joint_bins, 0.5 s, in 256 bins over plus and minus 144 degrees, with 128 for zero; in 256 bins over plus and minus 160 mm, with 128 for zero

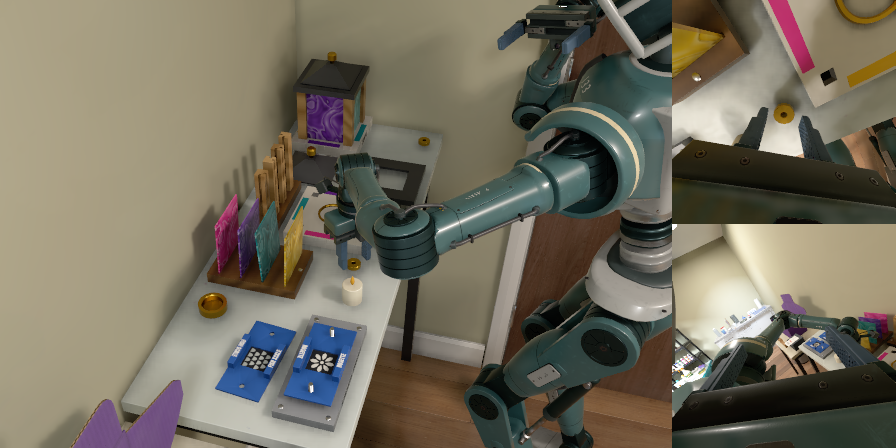R joints 53 -8 -25 144 -113 86 34, 220 78 441, 0 100 -7, 97 -1 -25, 110. L joints 75 71 -92 111 -100 77 22, 393 341 29, -2 0 -100, -32 -95 0, 44. Torso joints 417. Base. Camera -253 1165 974, 50 -59 -63, -76 -65 0

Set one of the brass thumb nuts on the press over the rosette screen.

128 128 128 128 128 128 128 255 127 127 127 127 127 126 128 102 128 128 128 128
